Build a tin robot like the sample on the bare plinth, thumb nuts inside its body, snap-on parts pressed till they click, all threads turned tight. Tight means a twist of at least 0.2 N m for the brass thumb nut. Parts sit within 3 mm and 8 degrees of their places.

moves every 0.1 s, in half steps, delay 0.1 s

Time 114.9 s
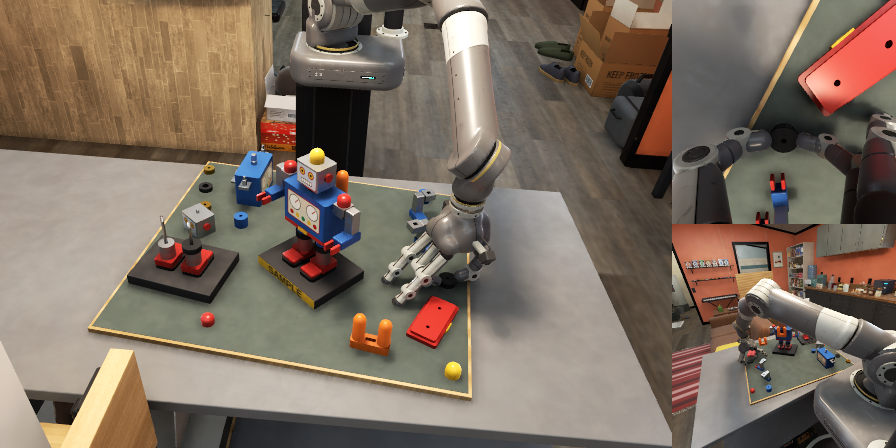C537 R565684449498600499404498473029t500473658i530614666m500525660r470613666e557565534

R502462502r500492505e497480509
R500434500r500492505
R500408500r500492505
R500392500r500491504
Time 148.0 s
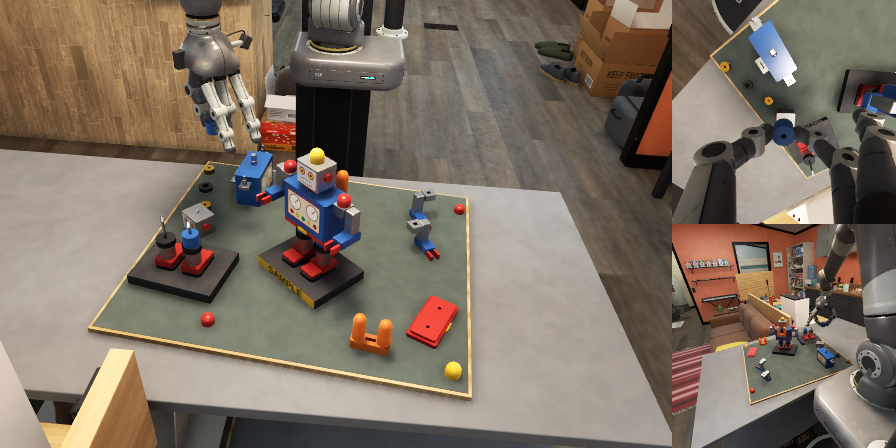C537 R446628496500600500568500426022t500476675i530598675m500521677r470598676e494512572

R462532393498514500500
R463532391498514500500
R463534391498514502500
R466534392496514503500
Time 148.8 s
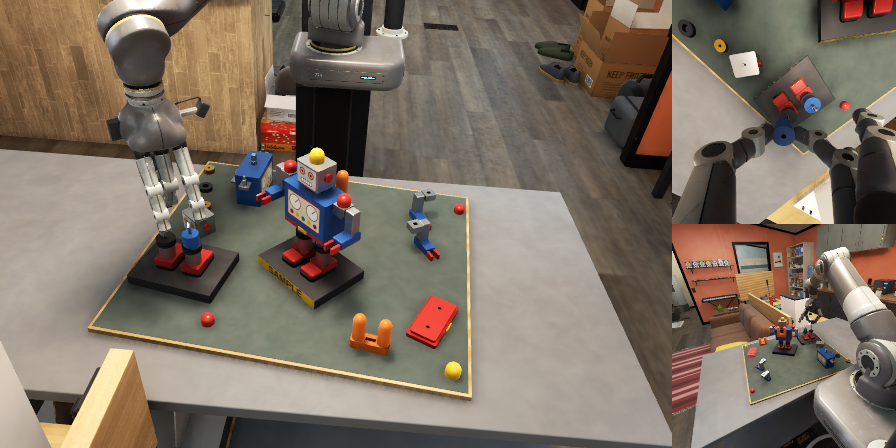C537 R431641453500600501553501415022t500476675i530598675m500521677r470598676e480545536

R498506486
hold
hold
hold
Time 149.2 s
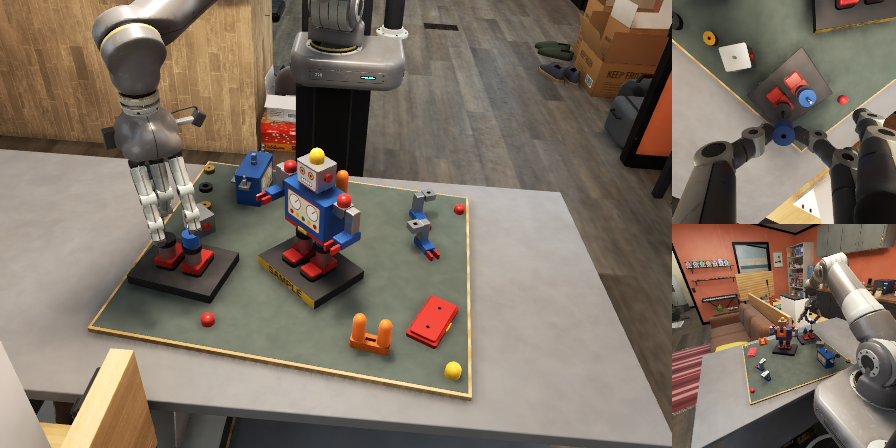C537 R430643450500600500552500415022t500476675i530598675m500521677r470598676e479549533

R500500500
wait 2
R500502500
R500504500
R500506502
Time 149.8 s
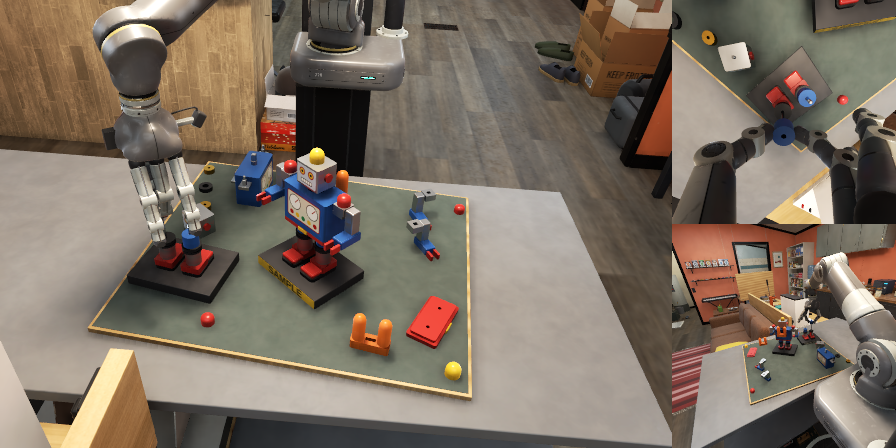C537 R430643450500600499552499415022t500476675i530598675m500521677r470598676e479549533

R500510502498500502500
R500512502
R500512502
R500510500
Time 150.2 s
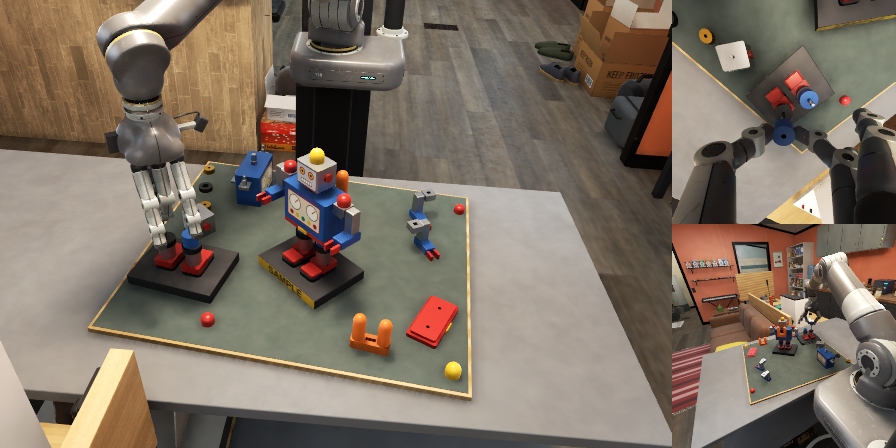C537 R430645451499600499552499415022t500476675i530598675m500521677r470598676e479548533

R500508500
R500506500
hold
R500502500
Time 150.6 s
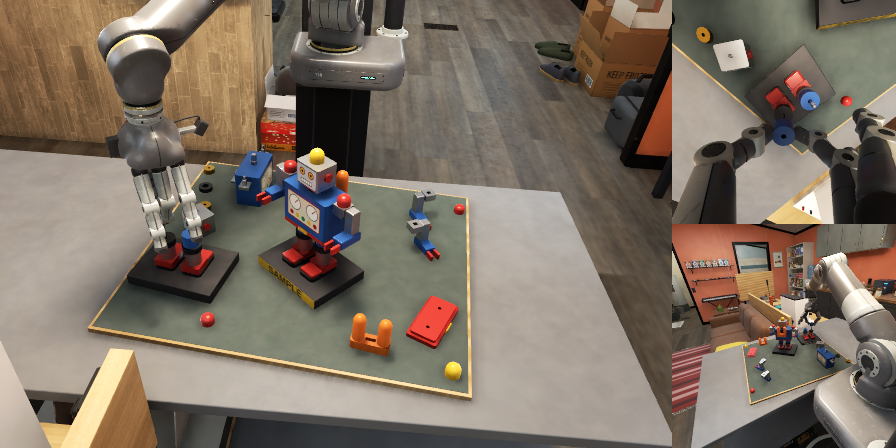C537 R430647451499600499552499415022t500476675i530598675m500521677r470598676e479549533

hold
hold
hold
R500502500
R500506500
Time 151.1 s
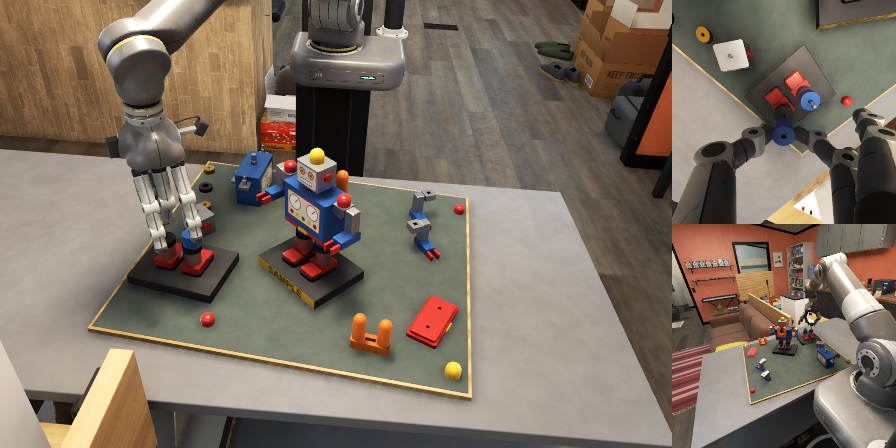C537 R430647451499600499552499415022t500476675i530598675m500521677r470598676e479549533

R500510500
R500512500
R500510500
R500508500
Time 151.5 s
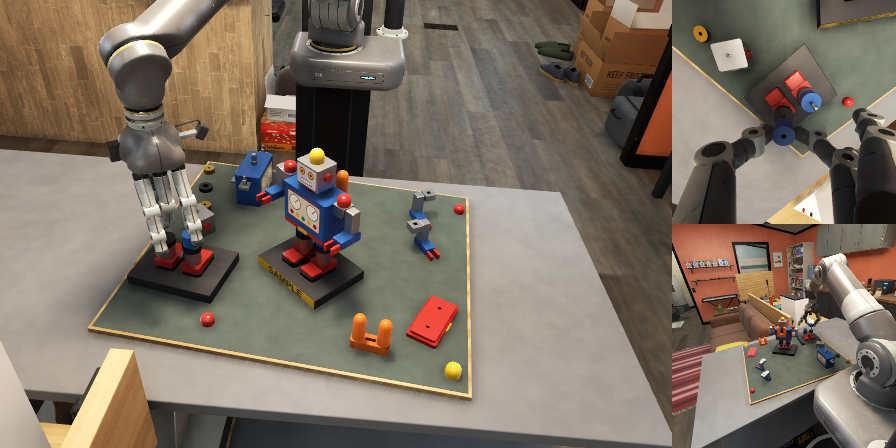C537 R430649451499600499552499415022t500476675i530598675m500521677r470598676e479550533

R500504500
hold
hold
R500506498
R498514498
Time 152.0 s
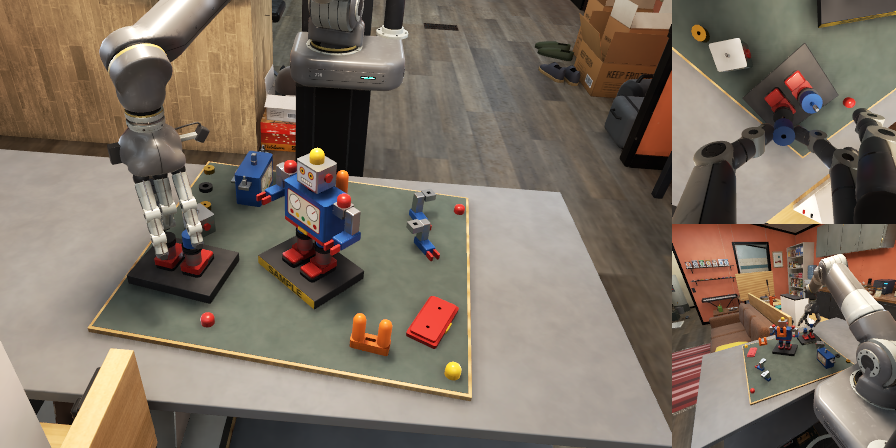C537 R430650451499600499552499415022t500476675i530598675m500521677r470598676e479550532

R498524500
R500528500
R500528498
R500524498
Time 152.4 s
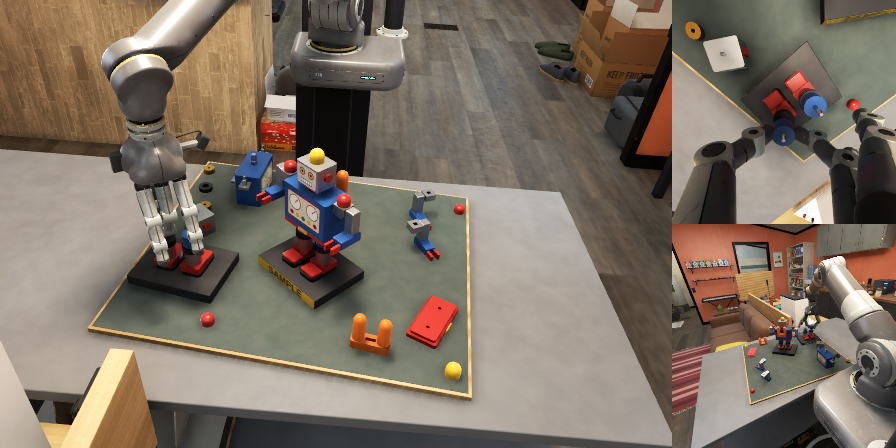C537 R430655451499600499552499415022t500476675i530598675m500521677r470598676e478552531

R500516500
hold
R500502500
R500504498
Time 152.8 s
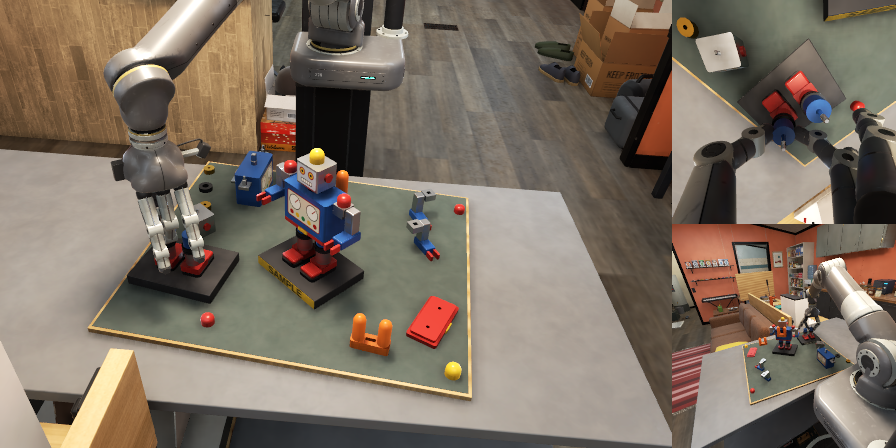C537 R430658451499600499552499415022t500476675i530598675m500521677r470598676e478553531

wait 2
Rt500506498m500492497
Rt500499500m500499500
Rt500498500m500501500
Rt500497500m500503500
Rt500497500m500504500
Rt500492500i500508496m500509500r500508496
Rt500484500i500515491m500517500r500515491
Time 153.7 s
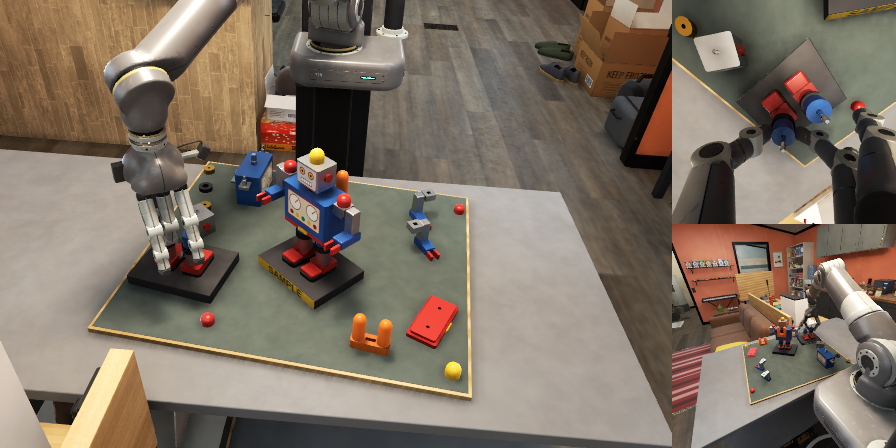C537 R430659451499600499552499415028t500472675i530598675m500524677r470598676e478553531

Rt500482501i500514491m500519501r500518488
Ri500511492
Rt500492500i500511491r500510492
Ri500511491m500503500r500509493
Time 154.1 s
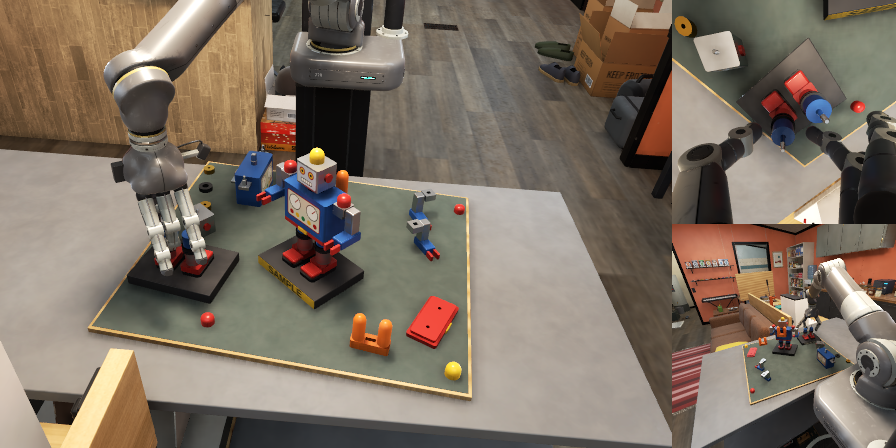C537 R430658451499600499552499415063t500456676i530613667m500542678r470615665e478553531

Ri500509493r500507494
Rt500499500
Rr500502498
hold
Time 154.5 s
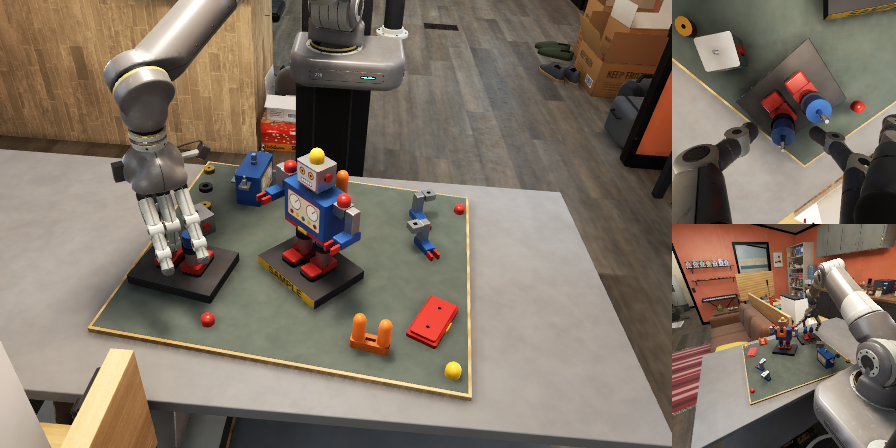C537 R430658451499600499552499415069t500453676i530625657m500545678r470624658e478553531

hold
R500492500
R500480500
R502460502
R509440503
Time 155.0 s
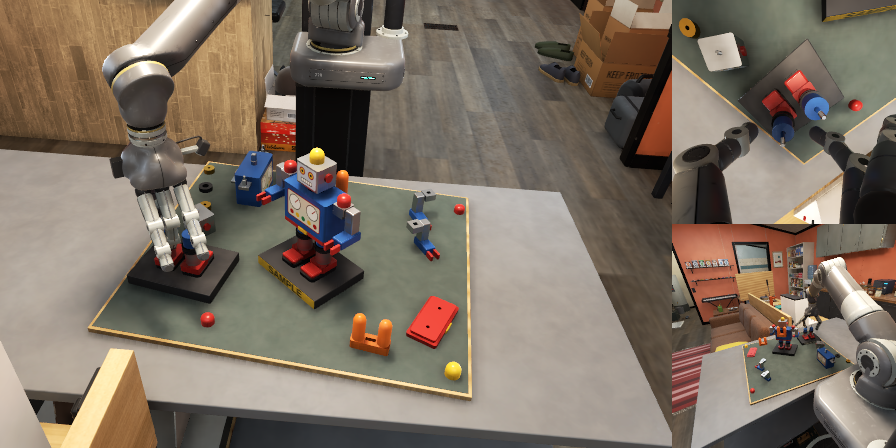C537 R430655451499600499552499415069t500453676i530625657m500545678r470624657e478552531

R525432506500496500500e527460516
R547438512500492502500e540450522
R574456518498488502500
R595476525499484504500
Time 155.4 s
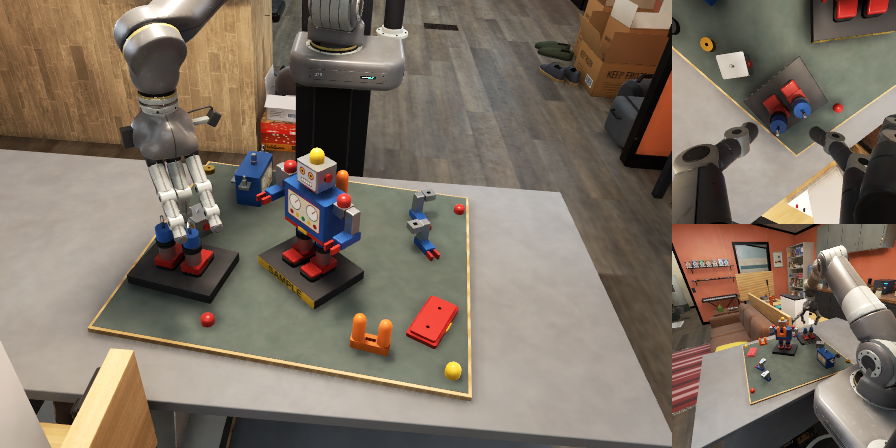C537 R438642452498600498556499417069t500453676i530625657m500545678r470624657e483543535

R609490520499484504500
R611496508499484504500
R608496490500486502500
R600494467500488502500
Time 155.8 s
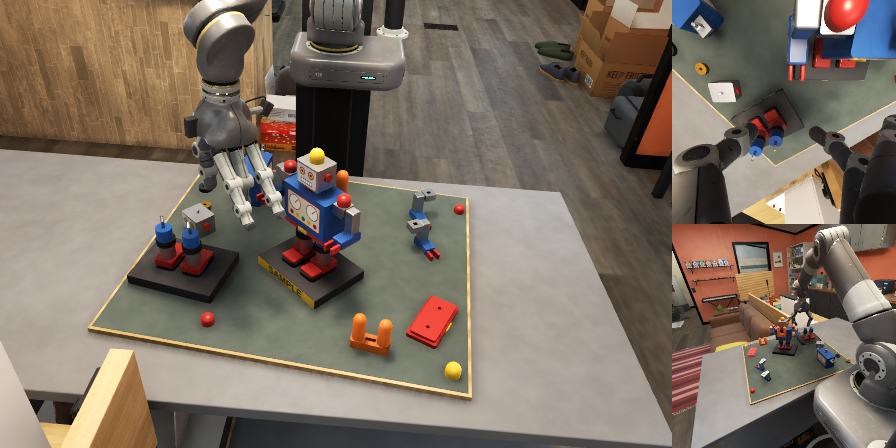C537 R461640455495600495566499425069t500453676i530625657m500545678r470624657e496531543

R594492446500492502500
R592492430500494500500
R591492424498494500500
R590492422498494500500
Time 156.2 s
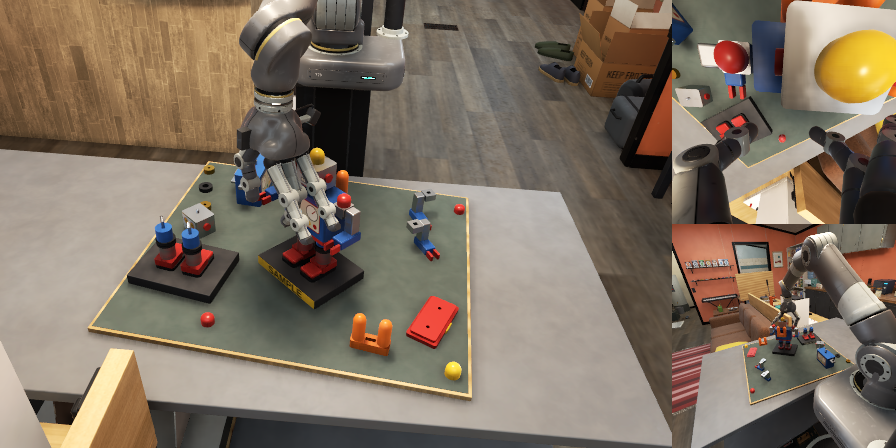C537 R482638443495600495570500429069t500453676i530625657m500545678r470624657e504535539

R590492422498494500500
R591494424498494500500
R592496434498494500500
R597502447498492502500
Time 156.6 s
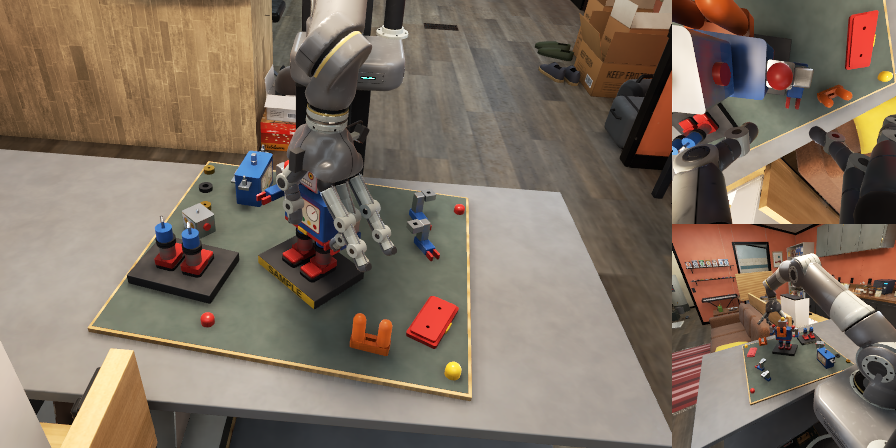C537 R502636426494600494573500432069t500453676i530625657m500545678r470624657e511548528

R602508467496490503500
R609516486496488501500
R612518502496488501500
R615522507496486503500
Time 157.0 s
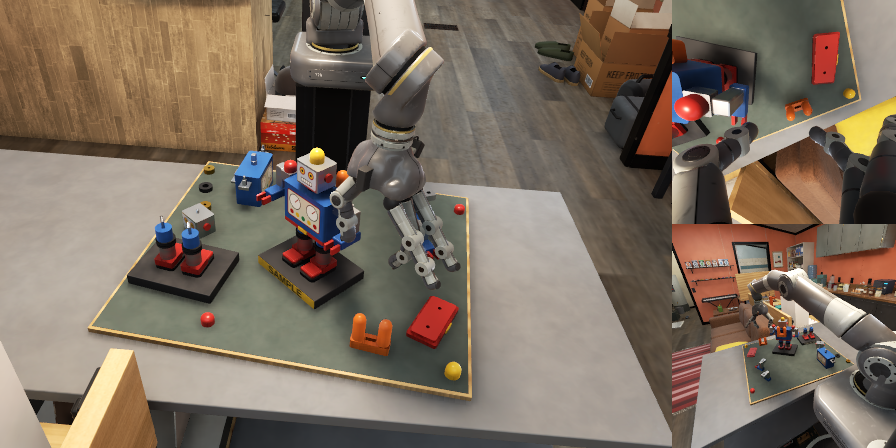C537 R525639420493599492578500438069t500453676i530625657m500545678r470624657e521559523

R611528510496486503500
R601538510496488501500
R579554509496490501500
R554574507498494500500e535524500
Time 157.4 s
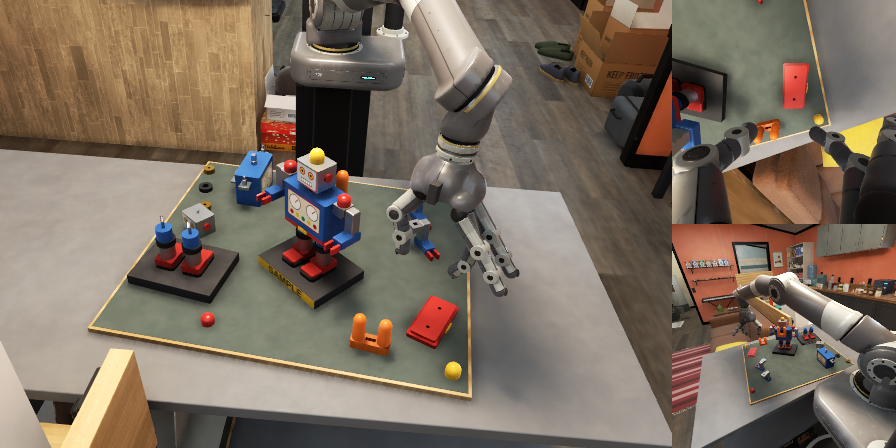C537 R549646422492599489584500445069t500453676i530625657m500545678r470624657e532561525

R531584503498496500500e525532494
R512588500
R502574502
R498550500500500498500
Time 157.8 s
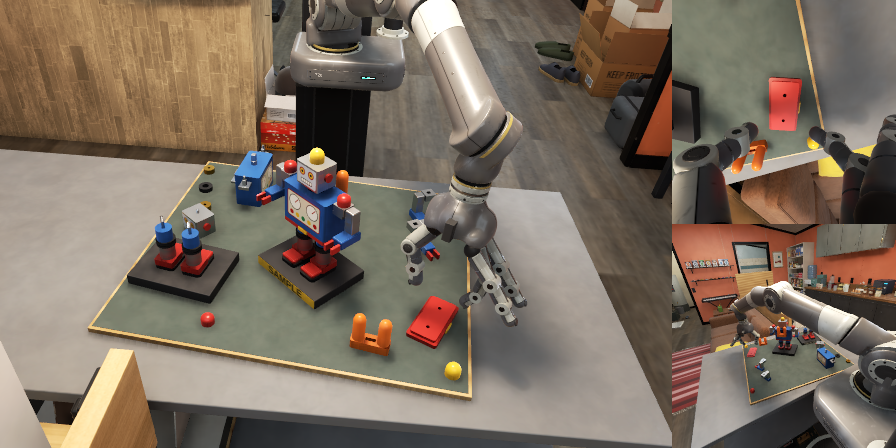C537 R555664423492599488585501448069t500453676i530625657m500545678r470624657e538569524

R500526500
hold
hold
hold
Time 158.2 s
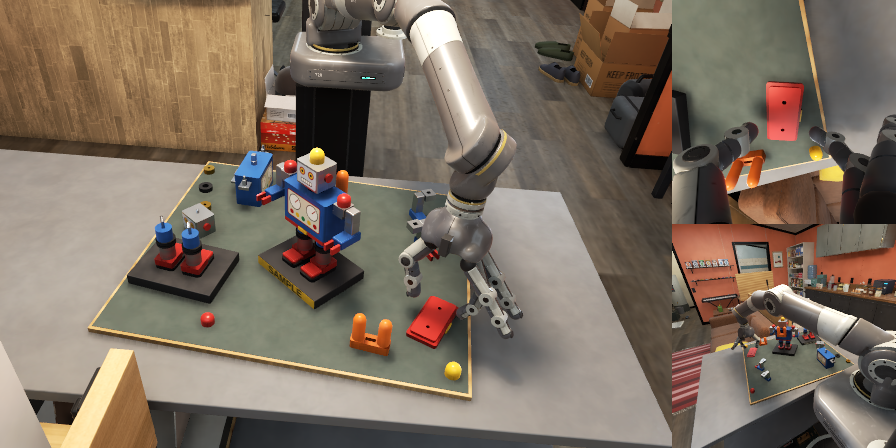C537 R555669423492599488585500447069t500453676i530625657m500545678r470624657e538572522

hold
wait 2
R498506500
R498514500
R500526500
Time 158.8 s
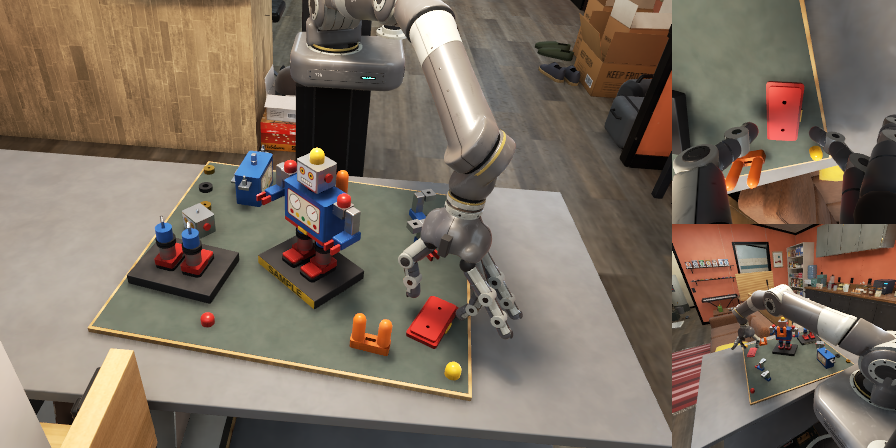C537 R554670423492599488585500448069t500453676i530625657m500545678r470624657e538572522

R500532500
R498534500
R498530500
R500522502
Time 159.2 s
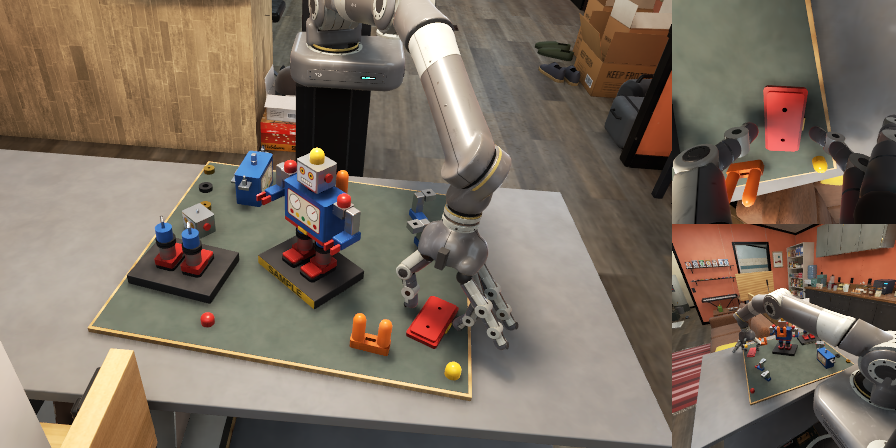C537 R554677423492599488585500448069t500453676i530625657m500545678r470624657e538575521

R500510500
R500502500
R500500500
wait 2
Rt500504500m500496500
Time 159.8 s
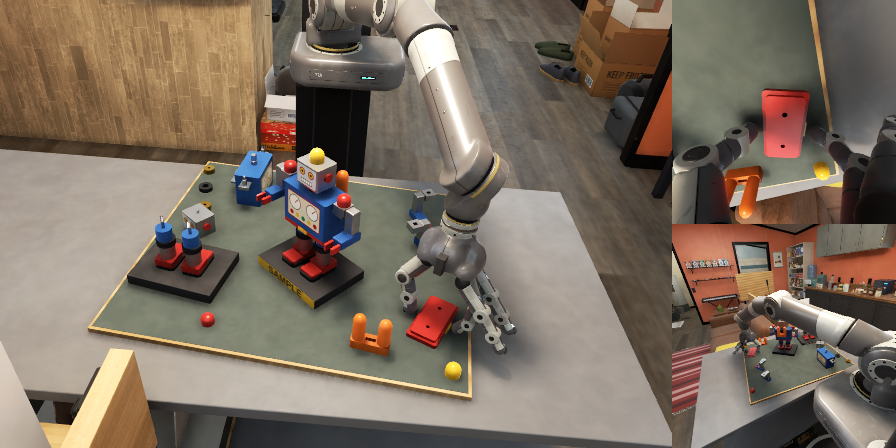C537 R554679423492599488585500448069t500453676i530625657m500545678r470624657e538577521

Rt500505500m500495500
Rt500505500m500495500
Rt500505500m500495500
Rt500505500m500495500
Rt500505500m500495500
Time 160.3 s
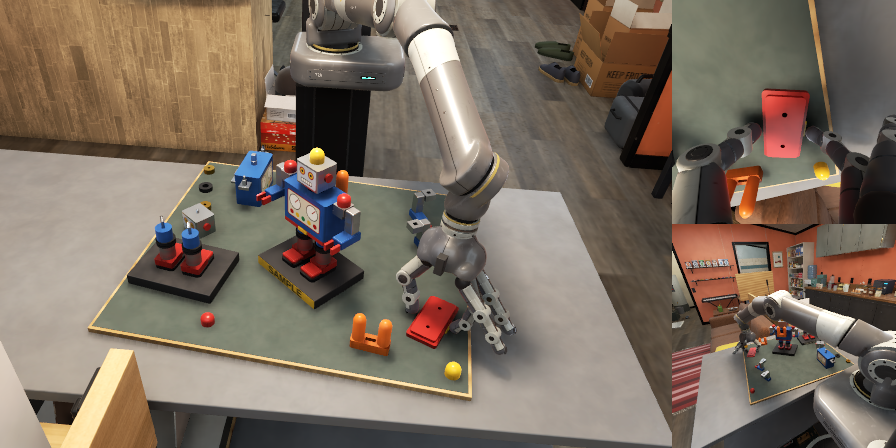C537 R554679423492599488585500448060t500457676i530625657m500540678r470624657e538577521

Rt500505500m500499500
Rt500505500
Rt500501500m500499500
Rt500502499i500499501m500493498r500498502
Rt500504499i500495504m500490498r500493506
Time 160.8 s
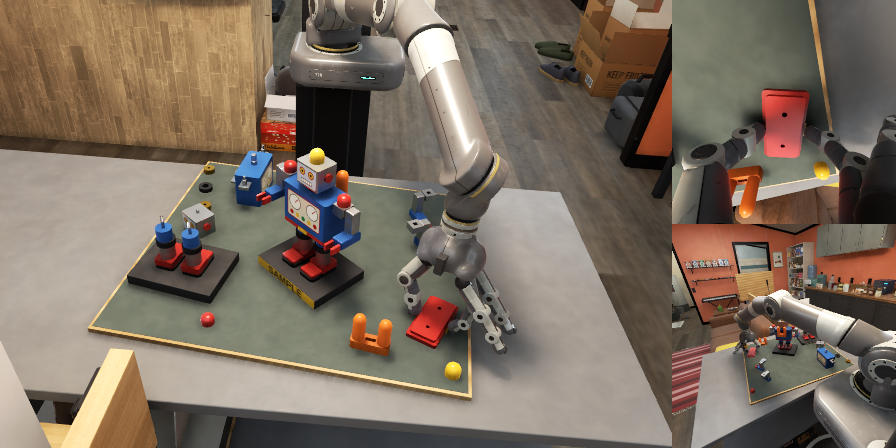C537 R554679423492599488585500448053t500462676i530625657m500538678r470624657e538577521

Ri500492507
Rt500505499i500492507r500492506
Rt500505499i500492506m500494499r500492506
Rr500492506
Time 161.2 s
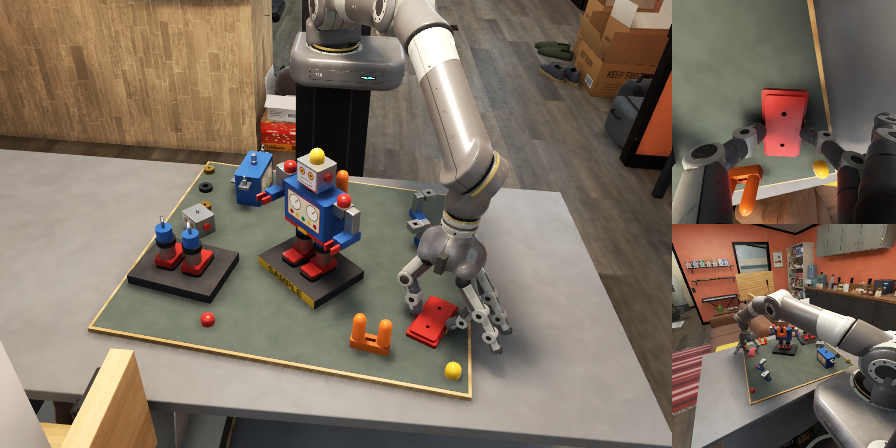C537 R555679423493599488585500448044t500464675i530617664m500532677r470616664e538576521

R503504504500506500500i500495503r500492505
R505504507500514500500i500494504m500494499r500492505
R513504516500524500500i500493504r500493504
R520504523502534500500i500493504r500493504
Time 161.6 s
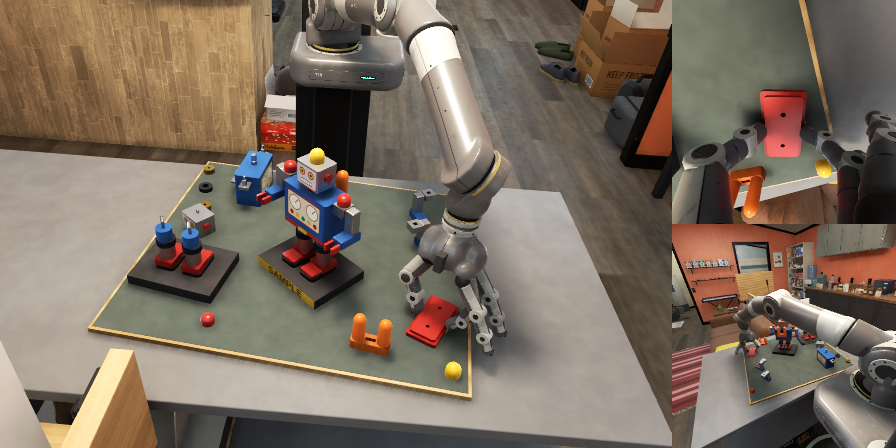C537 R555679423492599488581499441044t500465675i530609669m500532677r470607670e539576521

R525504528502544502500
R527504530500550502500i500495503r500496502
R530504532500552500500
R530504534502552500500
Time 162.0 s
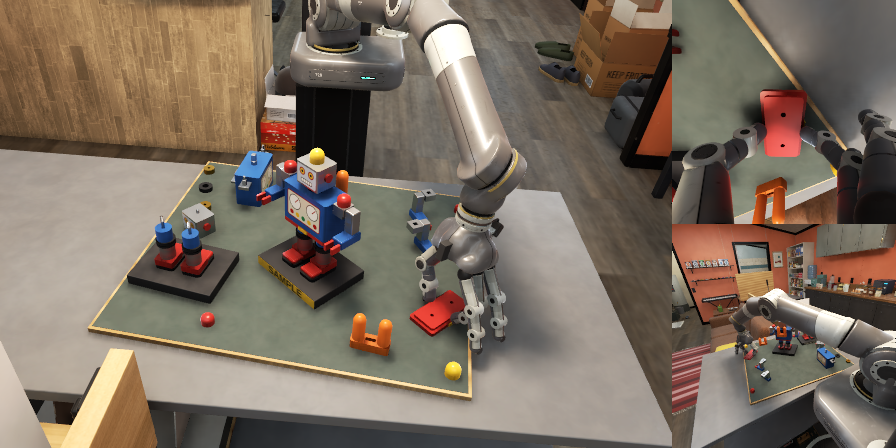C537 R560679429488599491557499418044t500465675i530602673m500532677r470601673e544575524

R528504532502552500500
R530504532502554500500
R530504532502554500500
R527504530502552500500
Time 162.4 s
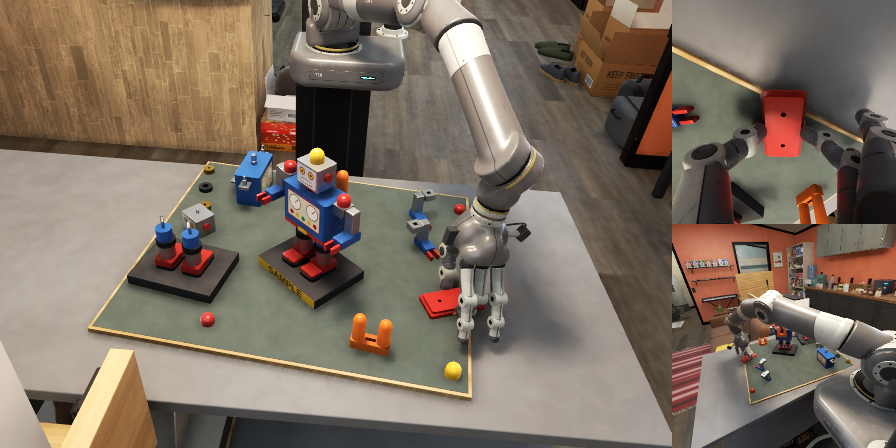C537 R566679436486599497519499402044t500465675i530601674m500532677r470600674e550575527

R525504528502546500500
R520504525502538500500
R517504519502528500500
R510504512502518500500
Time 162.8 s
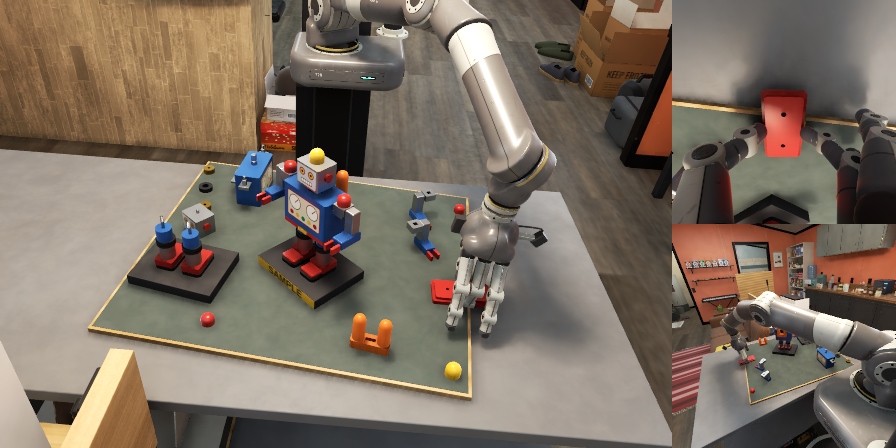C537 R571679441486599501487499401044t500465675i530601674m500532677r470600674e554576529

hold
R503504506502502500500
hold
R501504504
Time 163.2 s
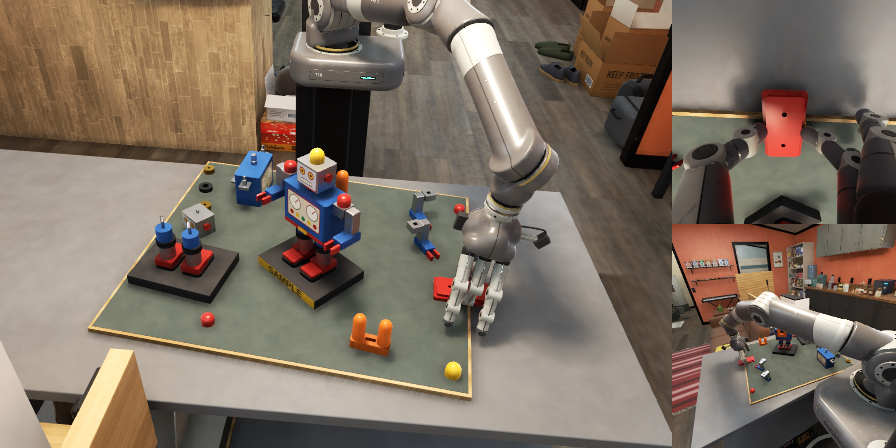C537 R572679442486599502481499402044t500466675i530601674m500533677r470600674e555576529

Rm500495500
Rt500501500m500498500
Rt500499500m500501500
Rt500497500m500502500
Rt500496500m500503500
Rt500495500m500505500
Rt500489501i500512493m500512501r500512493
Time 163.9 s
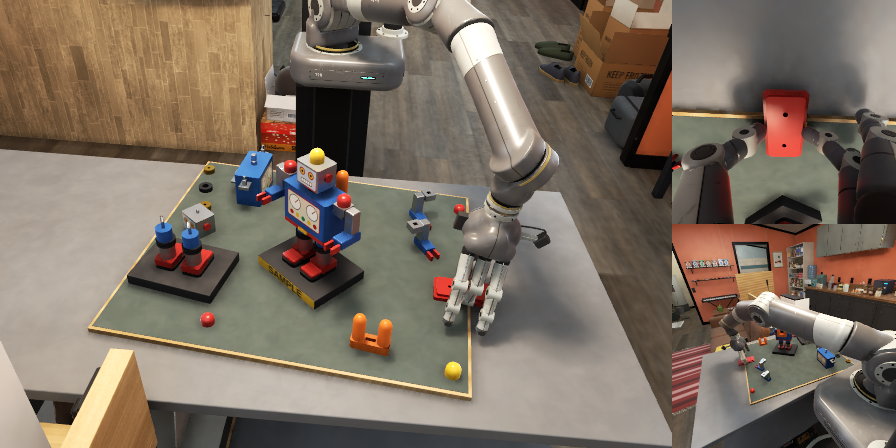C537 R572679442486599502481500402048t500463675i530601674m500535677r470600674e555576529

Ri500516490m500514501r500518489
R500502500i500515490m500513501r500518488
Rt500496500i500512491m500504500r500513490
Ri500509492m500498500r500508493
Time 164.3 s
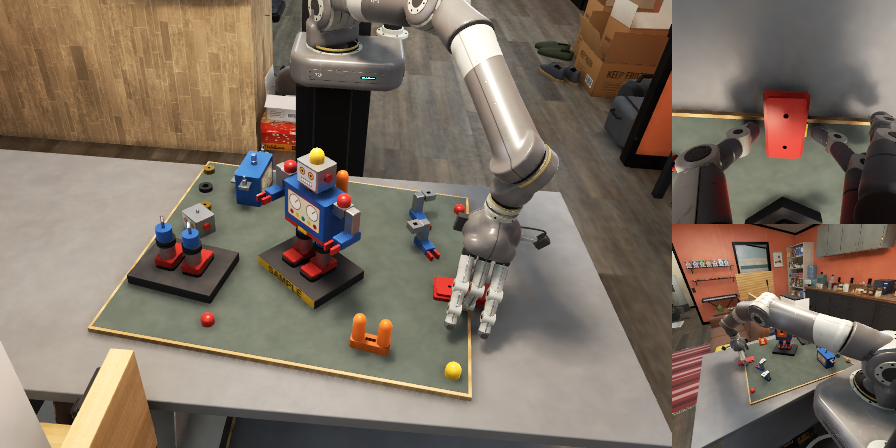C537 R572679442486599503481500402072t500454676i530616665m500549678r470617663e555576529

Ri500507494
Rr500503498
Ri500505496
hold
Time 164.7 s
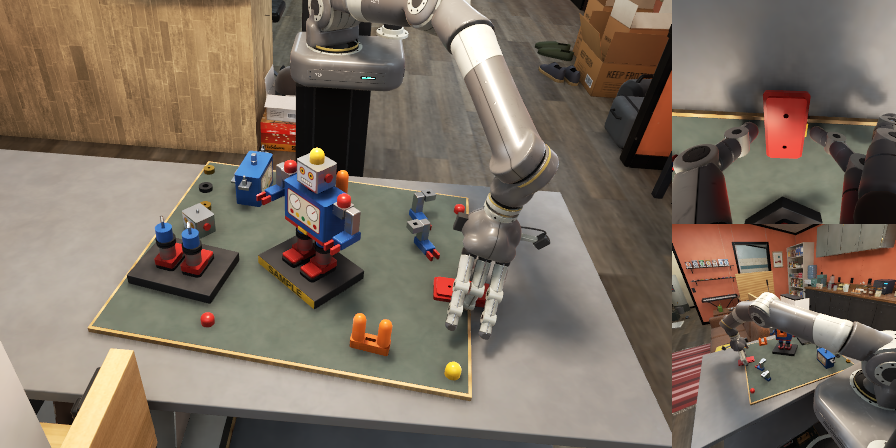C537 R572679442486599503481500402070t500453676i530622660m500546678r470624657e555576529

R500500500i500502498
R504500499500500498500
R510500498499500494500
R517498495496498490500
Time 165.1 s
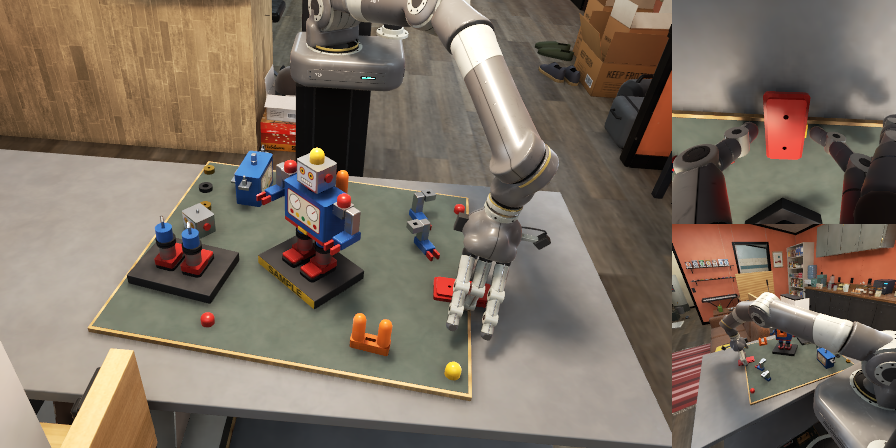C537 R573679442488599503481500402070t500453676i530624657m500546678r470624657e555576529

R523498492496498488500
R525500494498498486500
R523506494498498486500
R517510495
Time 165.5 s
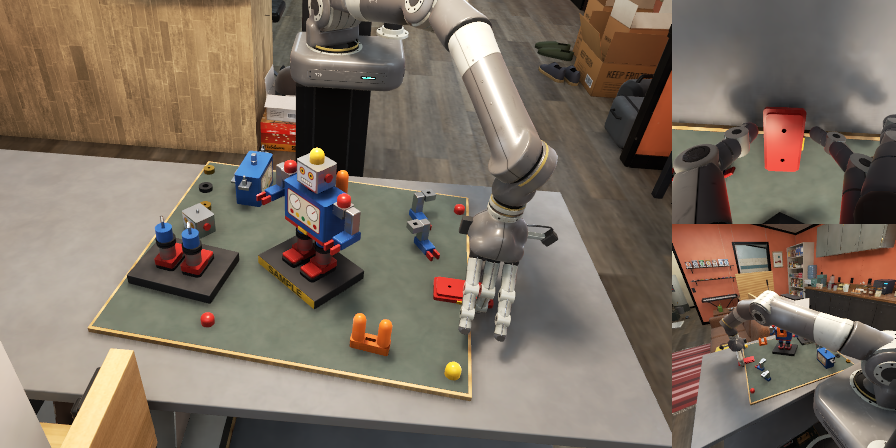C537 R578680441496600501483500401070t500452676i530624657m500546678r470624657e554575529

R512512498499500494500
R504510499
R498506500
hold
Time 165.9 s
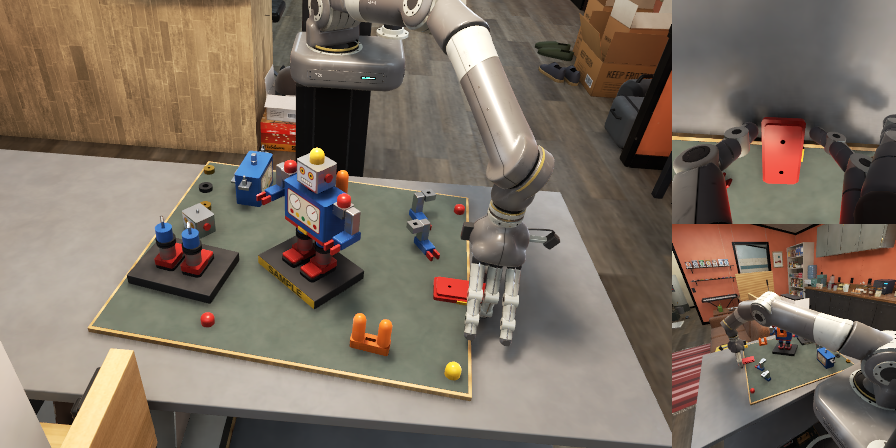C537 R580682440500600500483500401070t500452676i530624657m500546678r470624657e553576528

hold
hold
hold
Rt500508500m500492500
Rt500504500m500495500
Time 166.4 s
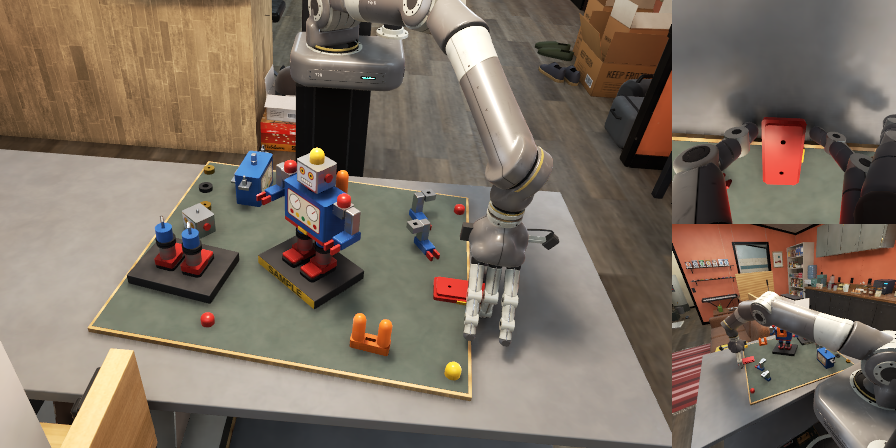C537 R580682440500600500483500401070t500453676i530624657m500546678r470624657e553576528

Rt500514498i500495504m500479496r500497502
Rt500505500i500500499m500495500r500500499
Rt500501500i500501499m500501501r500501499
Rt500512498i500500501m500483497r500499501
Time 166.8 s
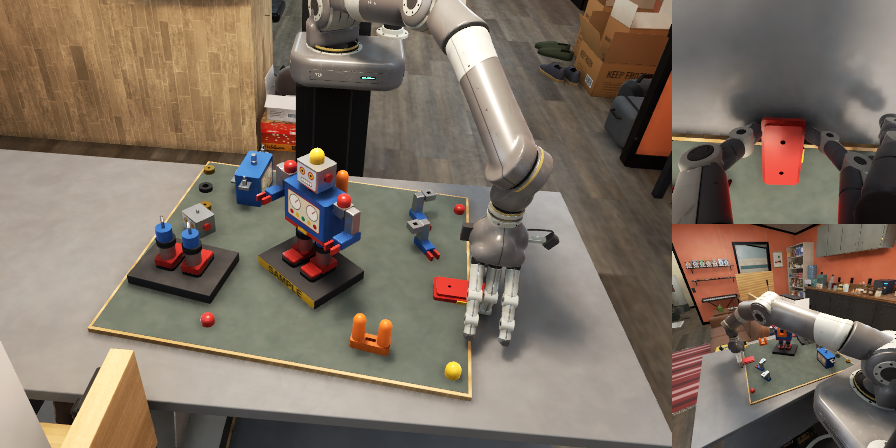C537 R580682440500600500483500401055t500459676i530622659m500537678r470623658e553576528

Rt500524494i500496504m500464488r500495504
Rt500531490i500493506m500454481r500493506
Rt500527492i500492506m500461485r500492506
Rt500525493i500492506m500464487r500492506
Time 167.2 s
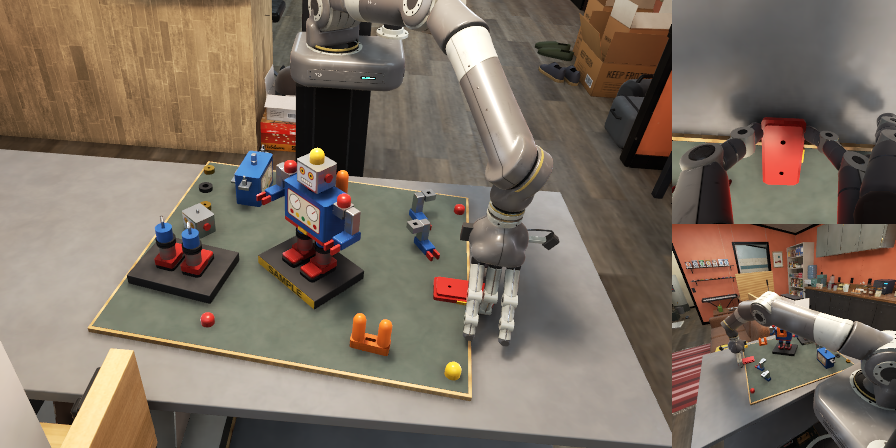C537 R580682440500600500483500401051t500461676i530619662m500535678r470619662e553576528

Rt500521495i500492506m500468490r500492506
Rt500519495i500492505m500471491r500492505
R500492500t500518496i500492505m500473492r500492505
R500480500t500517496i500492505m500475493r500492505
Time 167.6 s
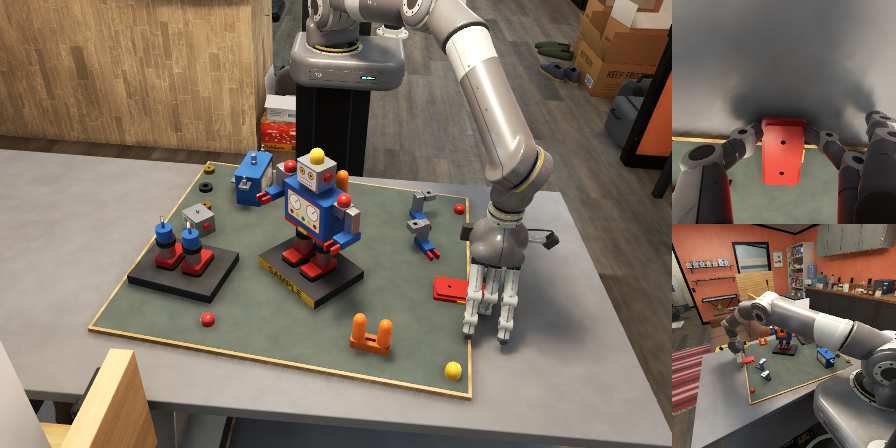C537 R580682440500600500483500401052t500461675i530609669m500536678r470609669e553576528

R500456500t500516496i500492505r500492505
R498432500i500492504m500476493r500492504
R496434501t500516497i500495502r500493503
R496468501t500515497i500497501r500495502
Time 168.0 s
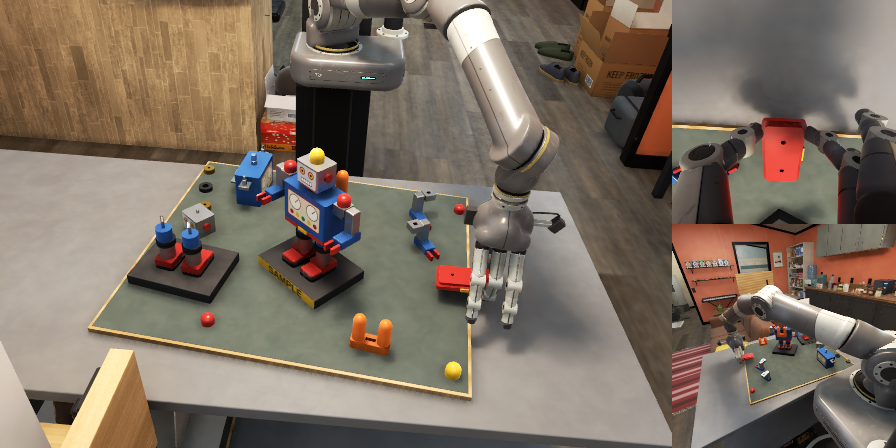C537 R580671440500600499483500401052t500461676i530599675m500536678r470599674e552571529

Ri500496501r500497502
Rr500498501
Rm500477494
R490474500500506500500
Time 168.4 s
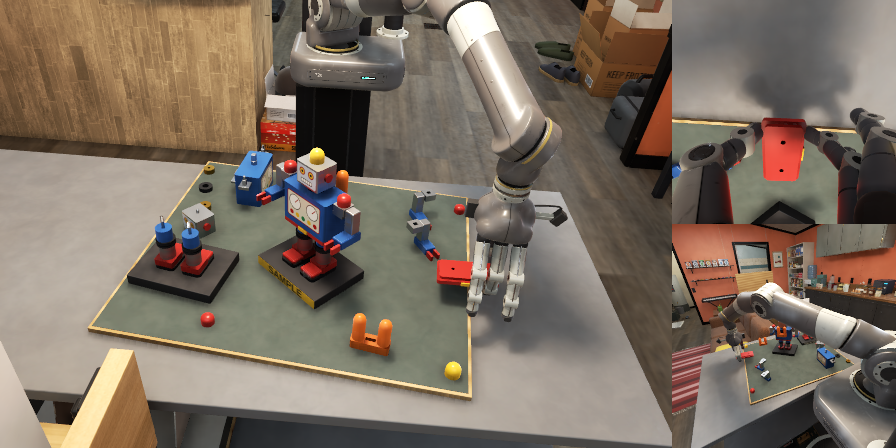C537 R580669440500600500483500401052t500461676i530594676m500536678r470595676e552569530

R473434498500514502500
R453406500500522500500
R435404501500530500500e481440519
R418412497502538500500
